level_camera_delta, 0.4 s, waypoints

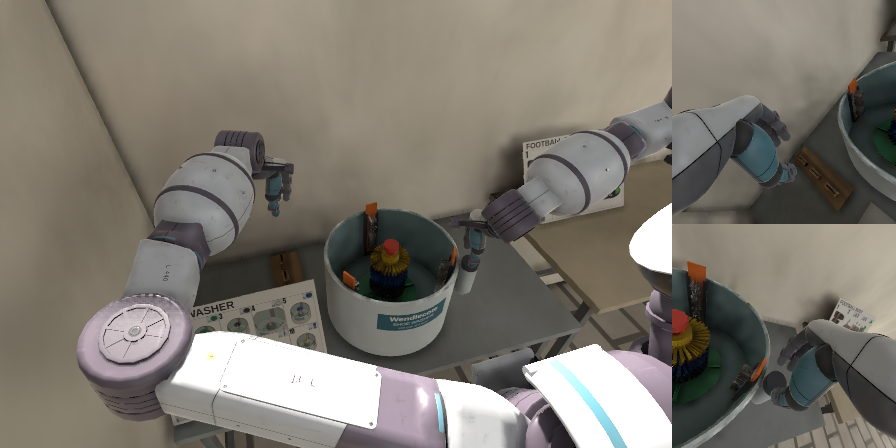R 336 717 675, -1 100 0, 25 1 97, 42, tips 22 25 153, 34 87 155, 9 88 155. L -170 620 776, -1 100 -1, -14 -1 -99, 43, tips 21 -27 153, 34 -90 155, 9 -90 154. Base. Camera 1021, -2 67 74, 100 3 0

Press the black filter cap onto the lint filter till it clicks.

R537414509501500499514t500494500i499508500m500508500 L500500499500500500501t500500500i500500499m500500500 B500500500
